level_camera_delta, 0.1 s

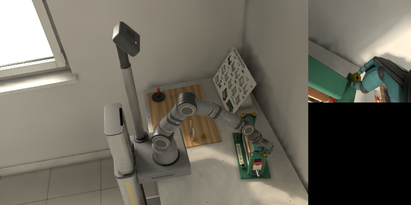R 405 1347 1025, 0 100 0, 97 0 -25, 11, tips 13 23 104, 13 55 105, 6 38 53. Base. Camera 2283, -8 67 73, 99 12 0

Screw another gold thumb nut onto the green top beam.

R500499500500515500489t510540477i509460474m500500500 B500500500
